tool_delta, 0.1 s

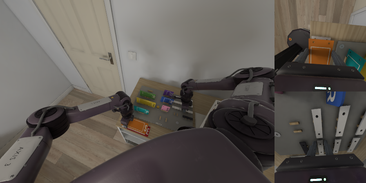R 410 723 371, 28 95 -10, 35 0 94, 27. L -68 691 254, 0 100 0, 35 0 94, 79. Base. Head -26 52. Camera 753, 0 79 62, 100 0 0

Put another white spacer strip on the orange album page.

R499500500500500500474 L500500512500500500490 B500500500
